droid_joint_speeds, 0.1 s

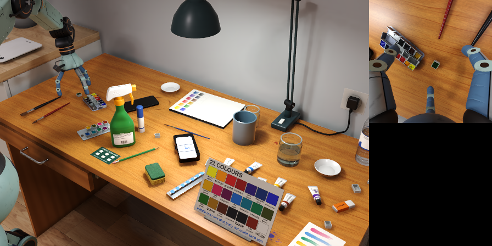R joints -23 60 63 -17 60 -41, 551 194 786, -7 -25 -97, 26 93 -26, 135, tips 0 -75 147, 65 38 146, -66 38 146. Torso joints 271. Base. Camera -443 -1009 1615, 68 47 -56, 56 -83 -1

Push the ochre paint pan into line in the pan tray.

[0.04, 0.05, -0.16, 0.12, 0.25, 0.31, 0.07, 0.000, 0.000, 0.000, 0.000, 0.000, 0.000, 0.000, 0.000, 0.000, 0.000, 0.000, 0.000, 0.00]
